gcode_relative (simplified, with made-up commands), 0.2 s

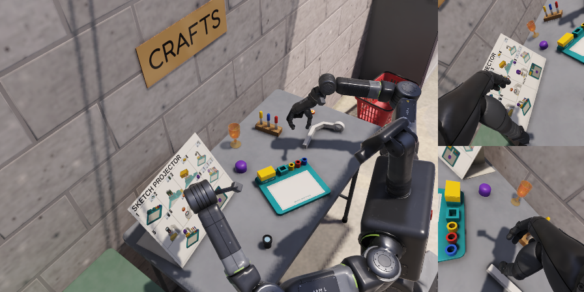R 451 -419 130, -9 17 -98, 97 22 -5, 44, tips 15 17 124, 23 77 125, 6 76 125, -10 40 66, -21 39 60. L 564 228 314, 0 0 -100, -64 77 0, 96, tips 15 12 123, 21 -106 124, 4 -106 125, -13 -107 122, -28 -104 102. Base. Camera 142 800 1277, 37 -61 -70, -90 -42 -10

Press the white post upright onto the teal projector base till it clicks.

T1 G91 G1 X-12.8 Y-46.2 Z-2.7 A1.4 B1.9 C-6.4 S44.2
